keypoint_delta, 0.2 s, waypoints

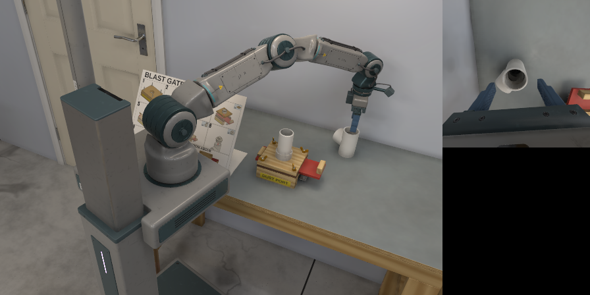R 495 800 1251, 0 100 0, -30 0 -95, 80. Base. Camera 944, 1 59 80, 100 -2 0

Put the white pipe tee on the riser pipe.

R500500500500499500500500500 B500500500
